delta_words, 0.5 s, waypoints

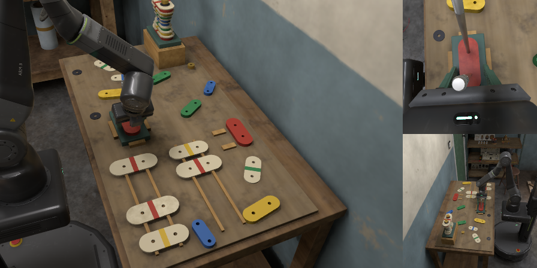R -190 771 908, -21 86 47, 91 0 41, 62. Camera 823, 3 67 74, 100 -4 0

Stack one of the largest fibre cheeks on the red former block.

R right 30 up 40 near 20 ccw 10
